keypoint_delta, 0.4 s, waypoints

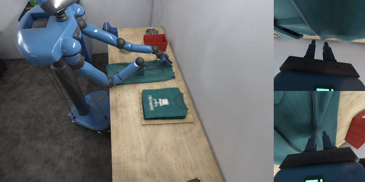R 99 1070 1049, 22 83 51, -11 -50 86, 24. L 361 1064 1098, 77 62 -17, 21 0 98, 28. Base. Camera 1991, 2 81 58, 100 -3 0

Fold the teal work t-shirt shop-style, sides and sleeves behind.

R497474485507503491503501501 L488469506501502501498501493 B500500500
